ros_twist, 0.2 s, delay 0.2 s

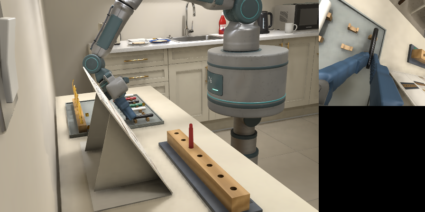R 549 61 37, -46 34 -82, 1 93 38, 9. Base. Camera 785 1216 444, -28 -91 -30, -95 30 -4

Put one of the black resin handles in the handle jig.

twist: {linear: {x: 0.000, y: -0.001, z: 0.022}, angular: {x: 0.00, y: 0.00, z: 0.00}}
gripper: {position: 0.000}
cmd_vel: {linear: {x: 0.000, y: 0.000}, angular: {z: 0.00}}
